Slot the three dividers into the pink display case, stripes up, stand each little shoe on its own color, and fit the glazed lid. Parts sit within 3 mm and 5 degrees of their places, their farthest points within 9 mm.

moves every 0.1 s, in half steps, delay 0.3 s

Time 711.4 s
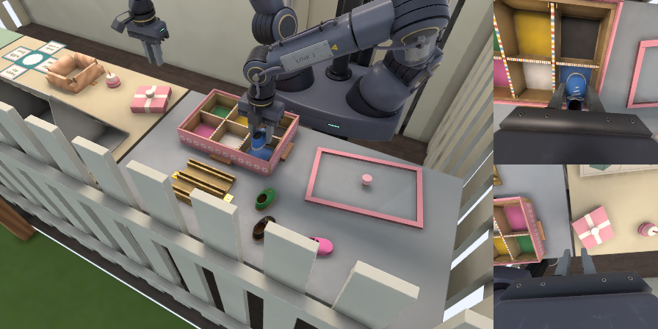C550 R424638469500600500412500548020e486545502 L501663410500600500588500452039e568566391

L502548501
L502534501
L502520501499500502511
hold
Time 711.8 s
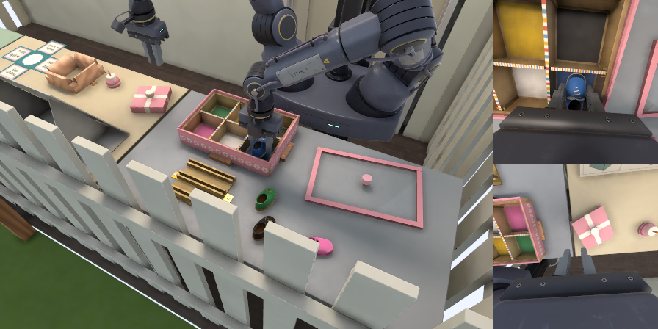C550 R424638469500600500412500548020e486545502 L501674410500600500588500452039e563571390

L504502501500500500500
hold
hold
hold
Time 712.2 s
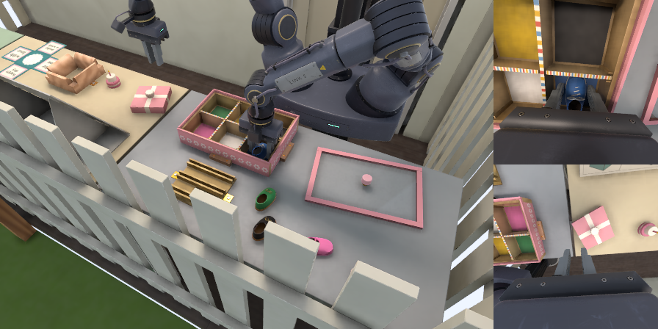C550 R424638469500600500412500548020e486545502 L501678410500600500588500452050e561573390

L502482501
L502464501
L502440501
L503422497500498500506
L515430481500492500500
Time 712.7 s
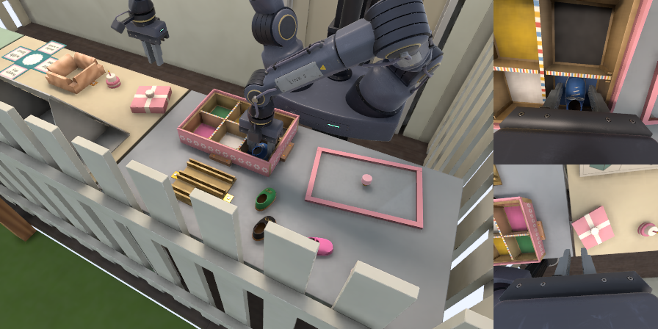C550 R424638469500600500412500548020e486545502 L501678410500600500588500452050e561572390

L527448459500482500500
L545470431500470500500
L557486409500462500500
L564496397500456500500
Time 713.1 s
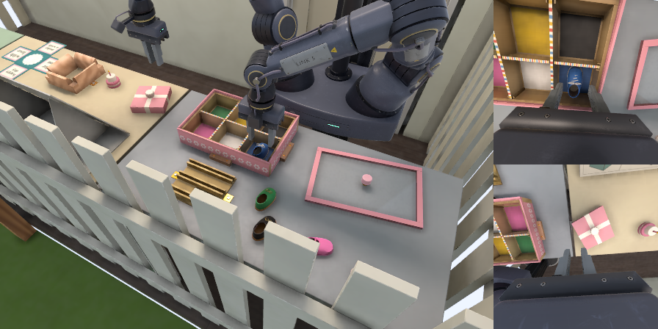C550 R424638469500600500412500548020e486545502 L501665409500600500588500453050e568566391

L566500395500454500500
L566500397500454500500
L567500391500452500500
L566500395500454500500
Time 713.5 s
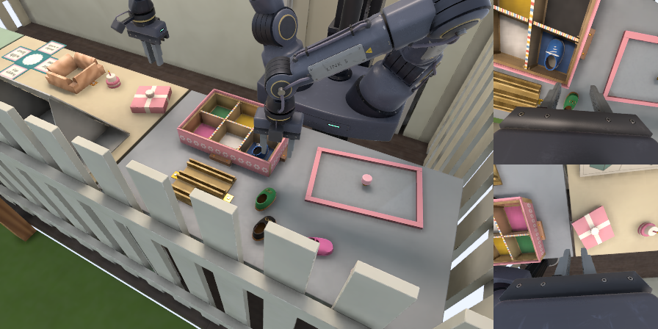C550 R424638469500600500412500548020e486545502 L513659389500600500598500480056e582563388

L566500395500456500500
L564500395500456500500
L567502393500454500500
L566502395498454499500
